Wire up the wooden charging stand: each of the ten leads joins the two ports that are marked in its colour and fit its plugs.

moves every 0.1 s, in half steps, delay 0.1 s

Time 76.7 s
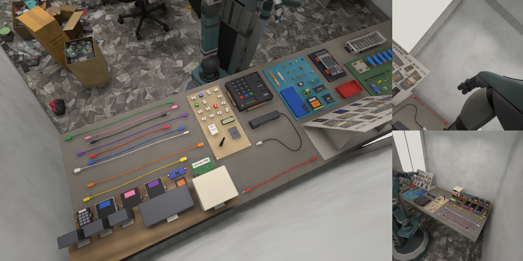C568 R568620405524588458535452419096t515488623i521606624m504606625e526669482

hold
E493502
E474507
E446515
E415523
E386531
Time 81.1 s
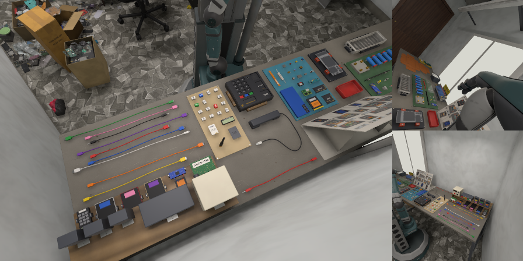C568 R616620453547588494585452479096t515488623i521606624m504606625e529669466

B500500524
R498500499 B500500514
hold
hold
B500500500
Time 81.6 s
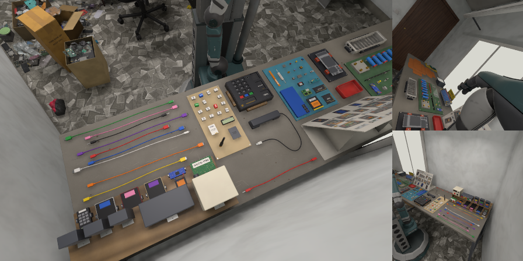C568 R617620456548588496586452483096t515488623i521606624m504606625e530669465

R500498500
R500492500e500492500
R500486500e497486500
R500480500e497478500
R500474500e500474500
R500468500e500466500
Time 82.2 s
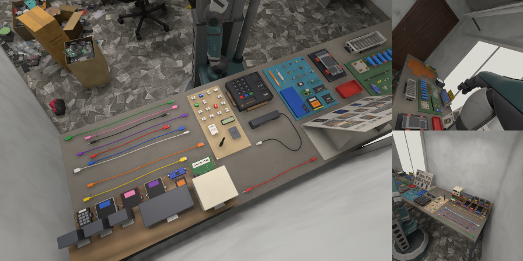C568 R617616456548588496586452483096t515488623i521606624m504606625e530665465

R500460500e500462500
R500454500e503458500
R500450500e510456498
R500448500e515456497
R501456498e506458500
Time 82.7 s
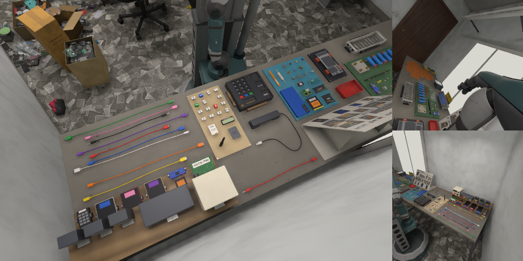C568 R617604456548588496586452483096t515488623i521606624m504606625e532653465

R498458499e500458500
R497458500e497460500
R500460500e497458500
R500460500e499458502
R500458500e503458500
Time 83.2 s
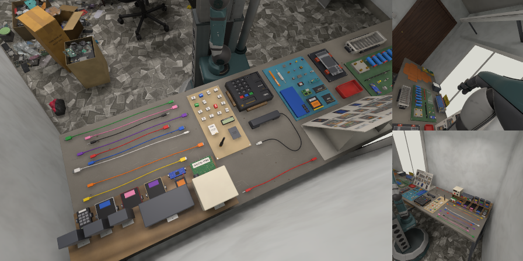C568 R617593456548588496586452483096t515488623i521606624m504606625e532642465

R500460500e500460500
R500462500e497460500
R500458500e500460500
R500458500e500458500
R501458498e502458501
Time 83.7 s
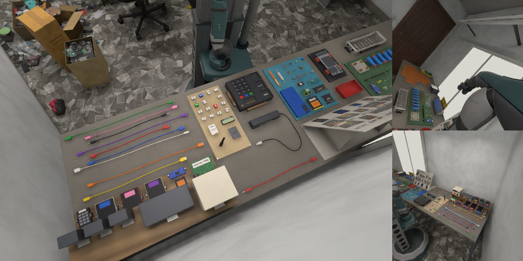C568 R617581456548588496586452483096t515488623i521606624m504606625e532631465

R498458499e500458500
R500460500e497460500
R500460500e497460500
R500460500e497460500
R500458500e503458500
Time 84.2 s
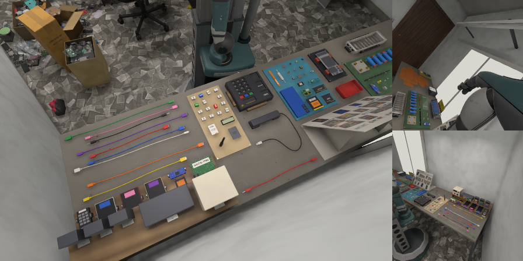C568 R617570456548588496586452483096t515488623i521606624m504606625e532619465

R500458500e503460500
R500460500e500460500
R498462499e497460500
R498462499e497460500
R500462500e497460500
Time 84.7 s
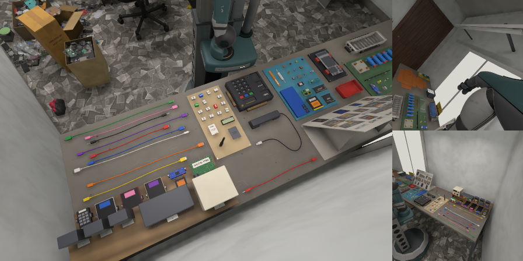C568 R617559456548588496586452483096t515488623i521606624m504606625e532608465

R500458500e500460500
R500458500e500458500
R500460500e499458502
R500460500e500460500
R500458500e503460500
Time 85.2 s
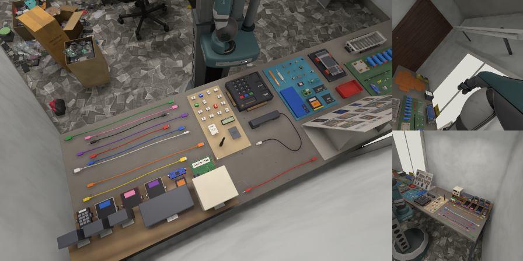C568 R617548456548588496586452483096t515488623i521606624m504606625e532597465

R500458500e500460500
R500460500e497458500
R498460499e497458500
R498460499e499460502
R500460500e500460500
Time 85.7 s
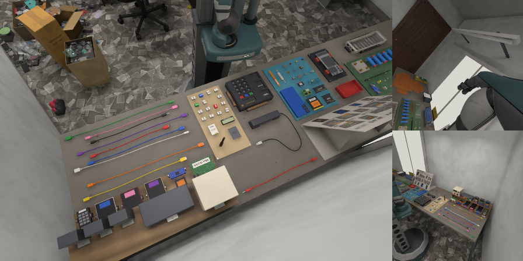C568 R617537456548588496586452483096t515488623i521606624m504606625e532586465

R500460500e500460500
R500458500e500460500
R500458500e500458500
R500462500e494460500
R500468500e487462502
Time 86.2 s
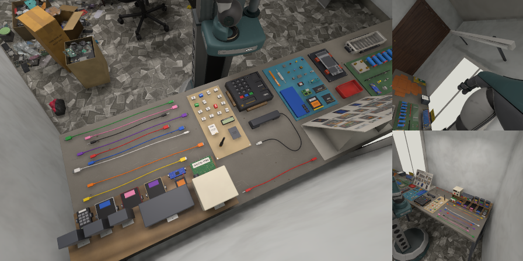C568 R617526456548588496586452483096t515488623i521606624m504606625e532575465

R498474499e482466503
R498480499e490474502
R500486500e497486500
Re503494500
R500496500
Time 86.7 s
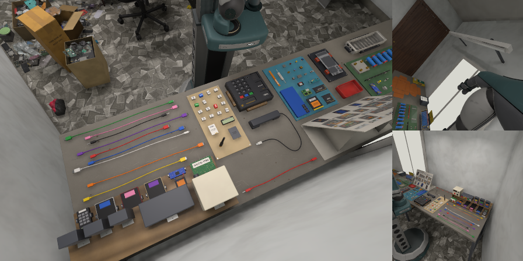C568 R617520456548588496586452483096t515488623i521606624m504606625e529569465

hold
hold
hold
R500496500
R500488500e500488500
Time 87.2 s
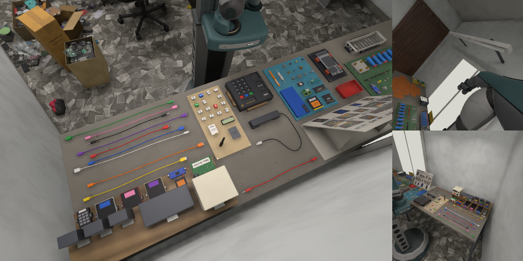C568 R617520456548588496586452483096t515488623i521606624m504606625e530569465

R500476500e496474502
R498466499e496464502
R498458499e503460500
R500450500e515456497
R503450500e515456497
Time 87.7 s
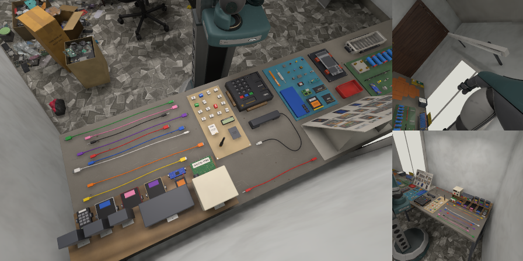C568 R617510456548588496586452483096t515488623i521606624m504606625e531560465

R501454498e508458499
R498456499e503458500
R497458500e500460500
R500462500e497460500
R500464500e494462500
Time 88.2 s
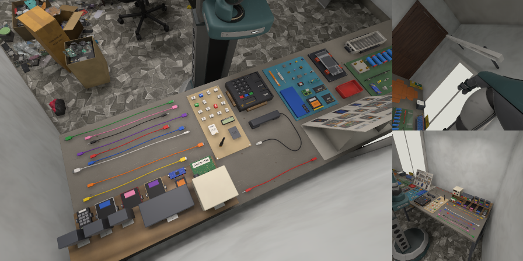C568 R617498456548588496586452483096t515488623i521606624m504606625e532548465

R500460500e500460500
R500456500e503458500
R500460500e497458500
R500460500e497460500
R498460499e500460500
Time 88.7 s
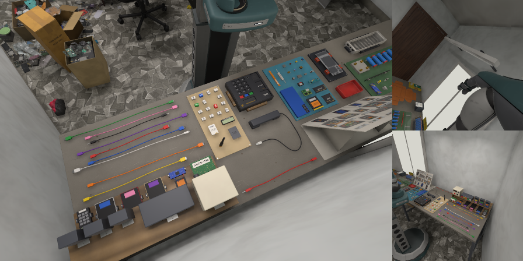C568 R617487456548588496586452483096t515488623i521606624m504606625e532537465

R500460500e500460500
R500458500e500460500
R500458500e500458500
R500458500e500458500
R500460500e497458500
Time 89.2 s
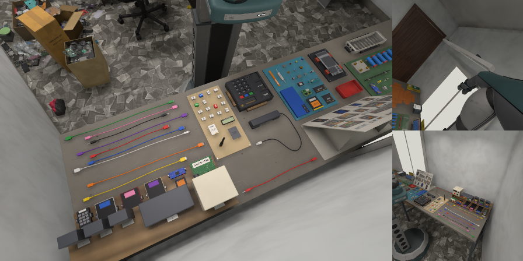C568 R617476456548588496586452483096t515488623i521606624m504606625e532526465

R500462500e494460500
R498468499e485462503
R498478499e482470503
R498488499e490484502
R500496500
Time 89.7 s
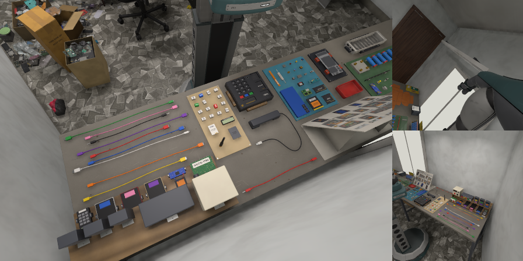C568 R617469456548588496586452483096t515488623i521606624m504606625e529517465

hold
hold
hold
hold
Rm500497500
Ri498500500m500480498
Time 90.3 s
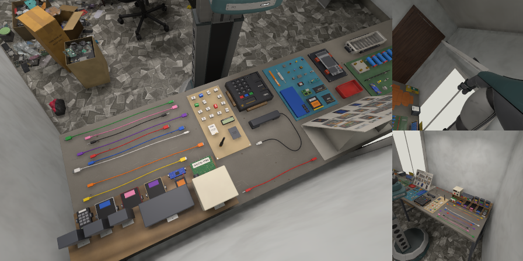C568 R617469456548588496586452483096t515488623i521606624m504606625e529518465

Ri496500500m500452483
Ri495500500m502443459
Ri496500500m502458453
Rm502483465
hold
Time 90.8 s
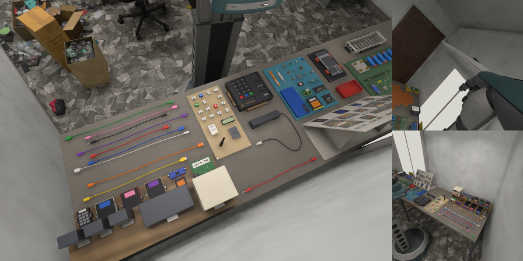C568 R617469456548588496586452483072t515488623i516605624m506545583e529518465

hold
R515512479500508503500t500502501i499496501
R533524455500516506500t500511501i500483499
R543534437500520506500
R544540427500522506500t500513501i500487494
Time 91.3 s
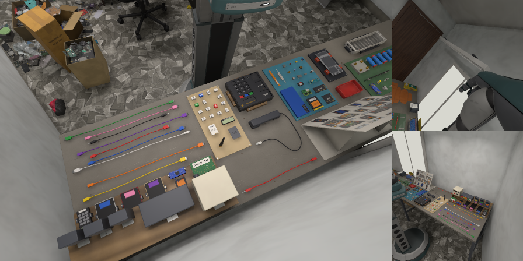C568 R621472450545589493586455476062t515492624i515594625m506544575e531517466

R535544419502524507500i501487483
R529546414501524508500t500505499i501489485
R526548411501524508500t500501497i501490489
R520550409502524507500t500504494i501491497
R513550408502524507500t500510487i500495499
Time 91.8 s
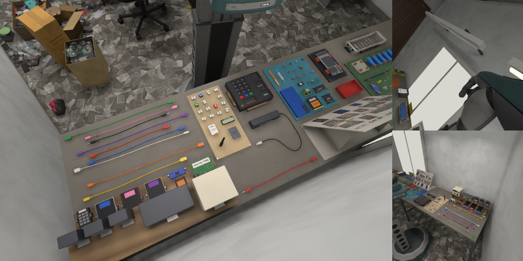C568 R630485428536592486582461457041t515504624i517575608m506544575e535517468

R504550409502522507500t500512483i500495500
R497552408502522507500t500510486i500496500
R493552407502522507500t501509492
R486552409503522505500t501510498
R480554409503522505500t500503499i500497499m500500499
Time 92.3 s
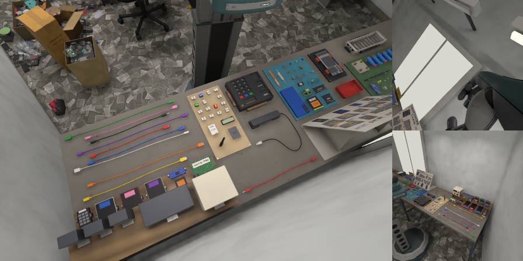C568 R631499404528595482573468440021t516519606i517568608m506544575e539516469

R475554413503522505500t501508498i502491496m500500497
R468554415503522505500t501501500i500501500m500500499
R462556418503520505500t501502501i500502501m500500501
R458556420503520505500t500500501i499505502
R454556421503520505500m500500501
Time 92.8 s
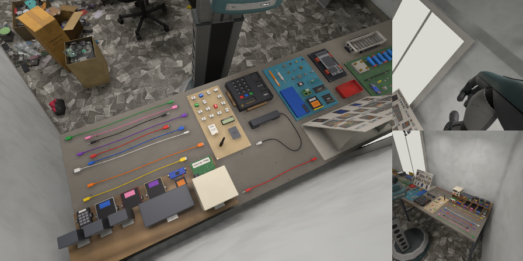C568 R624514382519596482561474426015t517526606i518567607m506544574e542516468

R449556425503520505500
R445558429505520504500
R441558431505520504500
R437558436505520504500
R434558439505520504500
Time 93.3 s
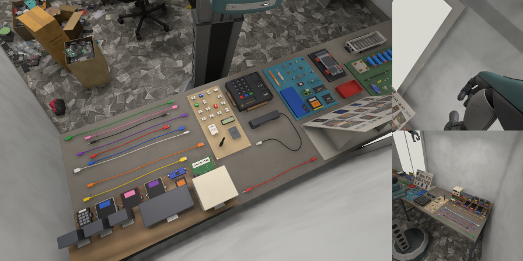C568 R610530363513598483547479414014t517526606i517568607m506544574e545516466

R430556443505520504500
R426558448506520505500
R425558452505518504500
R424558456505518504500
R419558462506520502500
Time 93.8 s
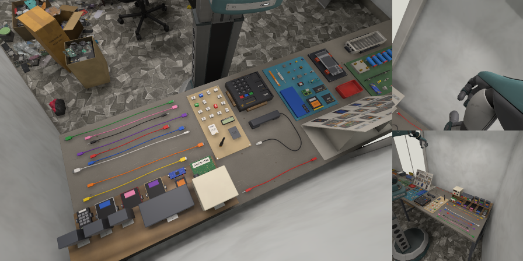C568 R592546350507599487531485406014t517526606i517568607m506544574e546516464

R416558466506520502500
R417558471506518502500
R416560475506518502500
R413560481506520502500
R412558486506520502500
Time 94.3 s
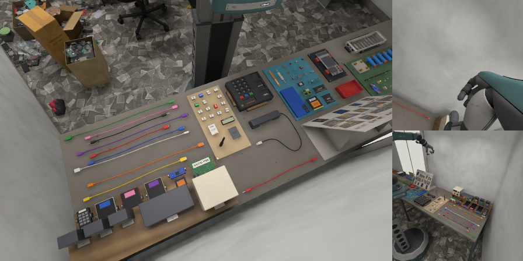C568 R571562342503600492514492401014t517526606i517568607m506544574e547516461

R413556489506518502500
R411558493506518502500
R411560500506520502500
R411558506507520501500
R412558511507520501500
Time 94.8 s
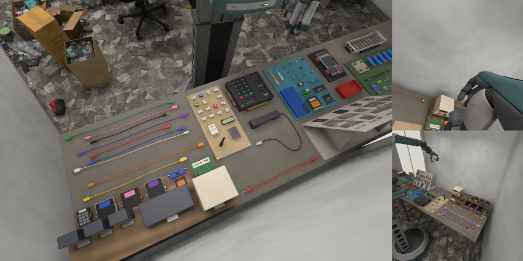C568 R548578341502600498496498400014t517526606i517568607m506544574e546516458

R412558514504520501500
R415558520506518500500
R415558525507518501500
R416558531507520501500
R418556535506520500500
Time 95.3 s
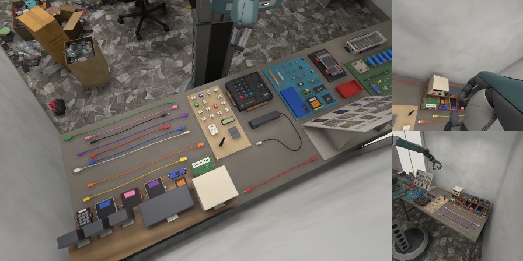C568 R526594346502600504478504403015t517526606i517568607m506544574e545516456

R419556539506520500500
R421556543507520498500
R424558549507520498500
R428558554507520498500
R431556559507520498500
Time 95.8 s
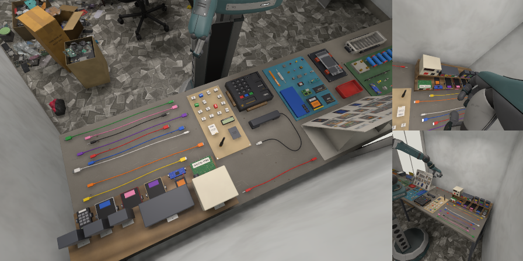C568 R506610357505599509460510409015t517526606i517568607m506544574e543516454

R436554563507520498500
R440554567507520498500
R442554571507520498500
R446554575505522497500
R451552579505522497500
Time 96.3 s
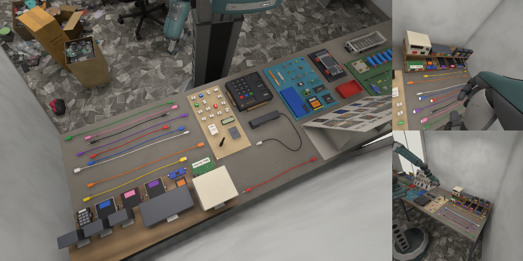C568 R491625375510599513443517419015t517526606i517568607m506544574e539517452

R457552581505522497500
R461552585507522495500
R469552589507522495500
R474550589507522495500
R482546589507522495500
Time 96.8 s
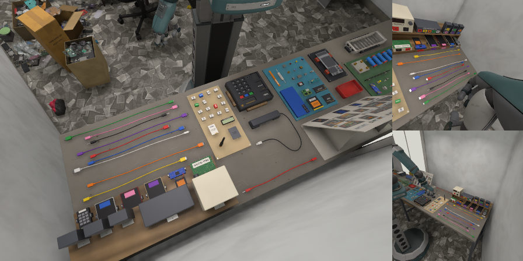C568 R482639397518597515428524434015t517526606i517568607m506544574e535517452

R487542586507520495500
R493536576504518495500
R498528561503514497500
R499516536501508498500
hold
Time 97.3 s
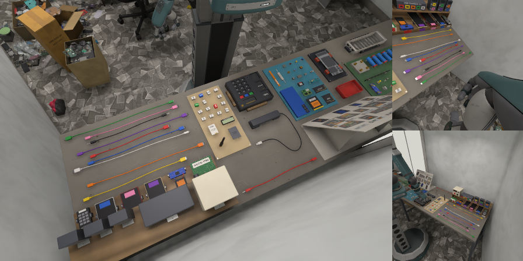C568 R481649415524596515420529448015t517526606i517568607m506544574e531518453

R496500505
hold
hold
hold
B500500496
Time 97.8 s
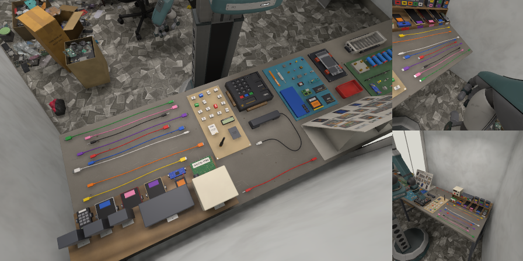C568 R481649416524596516419529449015t517526606i517568607m506544574e531518453

B500500486
B500500470
B500500455
B500500443
R499500502 B500500435
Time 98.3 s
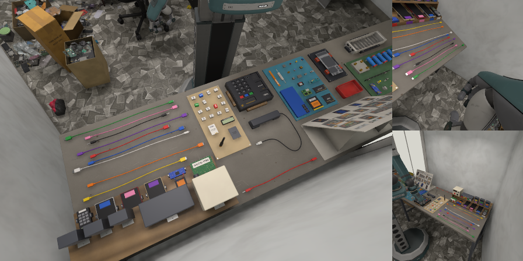C568 R474649425526596512413529459015t517526606i517568607m506544574e528518455

B500500430
B500500429
R500500500500500500500 B500500433
B500500439
B500500449
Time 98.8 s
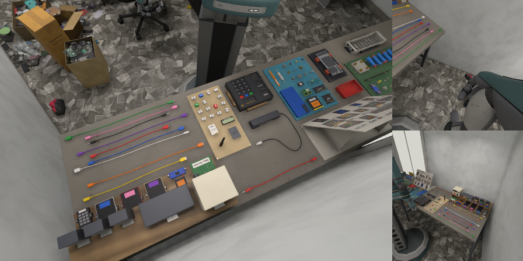C568 R462649444529596505406529483015t517526606i517568607m506544574e523518459

B500500462
B500500478
R501500498 B502500492
B510500500
B524500501
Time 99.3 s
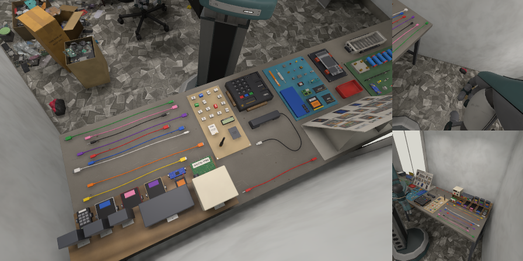C568 R460649450529596503405529490015t517526606i517568607m506544574e521518459

B538500500
B549500500
B556500500
B559500499
B557500499
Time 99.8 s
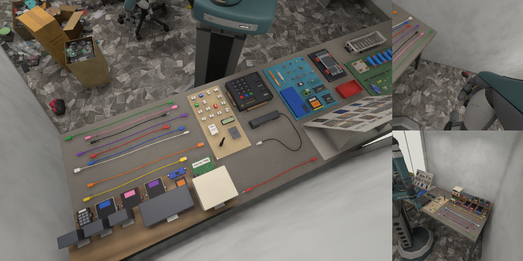C568 R452649424529596503405529490015t517526606i517568607m506544574e514518434

B551500499
B542500499
B529500499
B514500500
B504500504
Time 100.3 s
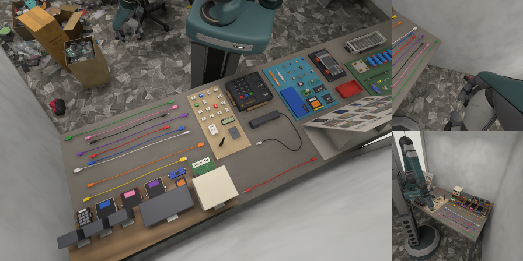C568 R447649404529596503405529490015t517526606i517568607m506544574e509518415

B503500514
B507500527
R500500494 B511500540
B514501550
B517501559
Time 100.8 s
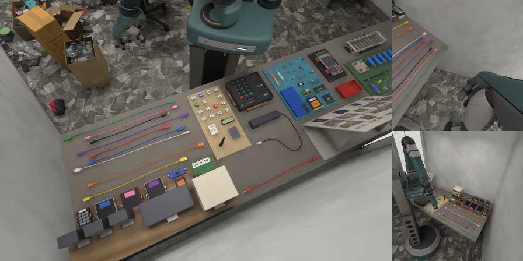C568 R450649391528596506407529479015t517526606i517568607m506544574e510518409

R502500501 B519501566
B520501571
B521502575
B522502577
B522502574
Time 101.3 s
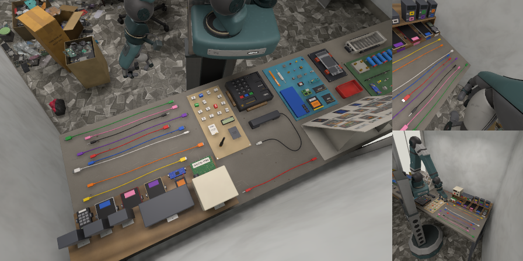C568 R462649360526596514416529455015t517526606i517568607m506544574e515518393

B521501571
B519501566
B517501560
B514501552
B511501541
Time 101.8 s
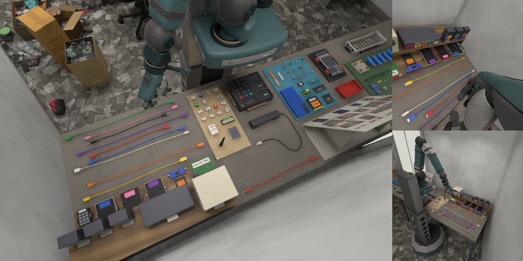C568 R480649336522596519429529436015t517526606i517568607m506544574e523518380

B508501529
B505501516
R498500501
hold
hold
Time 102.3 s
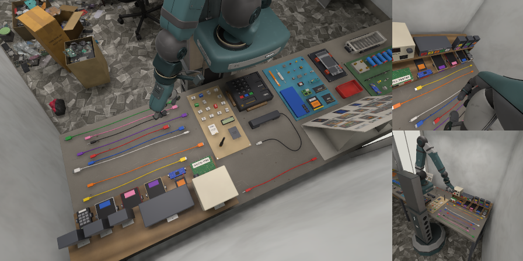C568 R484649331520596521433529432015t517526606i517568607m506544574e526518378

hold
hold
R472516496496512501500t500501500i500499500 B500500500
R443530490491524502500
R428538487490528503500
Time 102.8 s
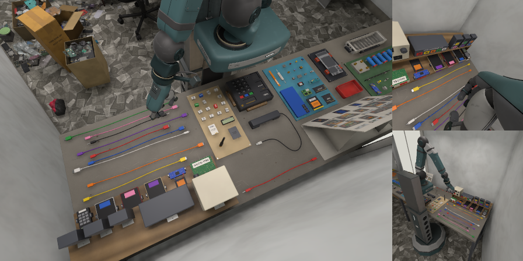C568 R479652330522596516427527438014t517527606i517567607m506544574e520519374

R424540489488528504500
R420542490486528505500
R416544488486530505500
R412546486486530505500
R410546487486528505500
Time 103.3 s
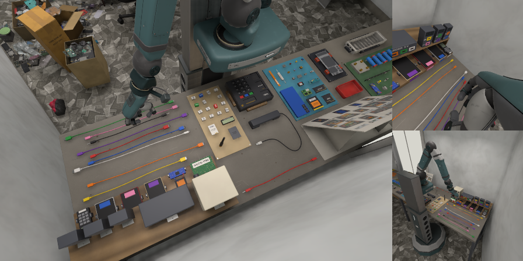C568 R457664325521598499411518457013t517527606i517567608m506544574e502529364

R412546489485526506500
R413546488485526506500
R413546488485526506500
R412546489485524506500
R413546488485524506500
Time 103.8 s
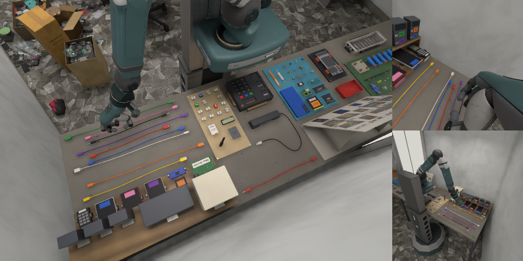C568 R434677320514597482403510478013t517527606i517567608m506544574e485543358

R413546488485524506500
R413546488485522506500
R413546488485522506500
R413546488483522508500
R415546486483520508500
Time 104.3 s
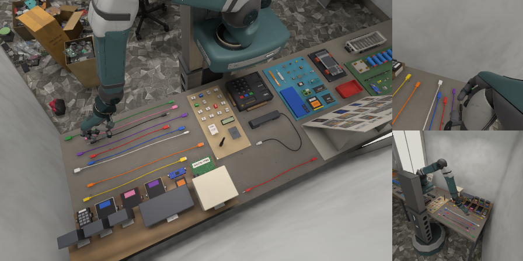C568 R410689316505594466400504497013t517527606i517567608m506544574e471561356

R419542488485518506500
R424538489486516505500
R430536490486516505500
R438532491486514505500
R462520496491508504500
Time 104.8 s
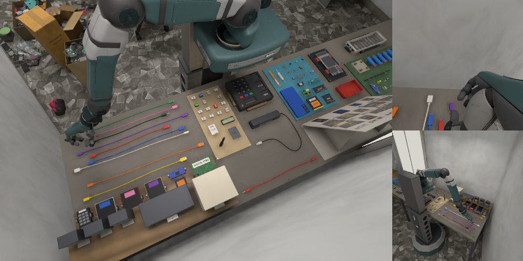C568 R390700312495589454401501512013t517527606i517567608m506544574e464580355

R484506499
hold
R500498503500500500500
hold
R499502496498500501500t499494500i499506500
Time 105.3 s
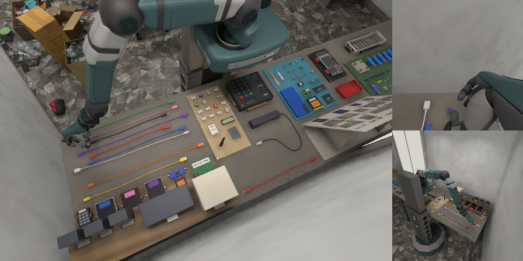C568 R388701312494588453401500513013t517527606i517567608m506544574e463581356

R493512480494502502500t499493501i499507500
R487528462487506502500t499494500i499506500
R482540449481508504500t500497500
R478544441478508504500
R477546440478508504500
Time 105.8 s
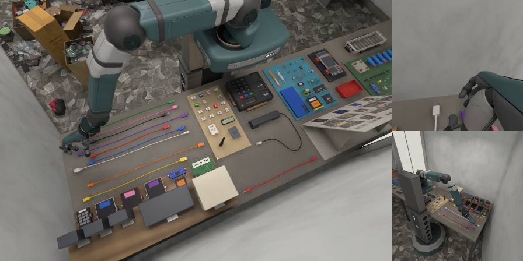C568 R384708300489581442402500518023t516520606i516574608m506544574e463595351

R479546446478508504500
R484546459482506503500
R490544473488504504500
R493536488494502502500
R498526497
